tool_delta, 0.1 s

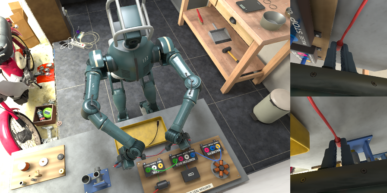R -142 1028 178, -54 81 -22, 30 -5 -95, 11. L 261 1028 313, 56 82 15, -32 5 95, 11. Base. Camera 1050, 1 86 52, 100 -1 0

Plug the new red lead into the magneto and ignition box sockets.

R500499487493512508489 L487499497507513493489 B500500500
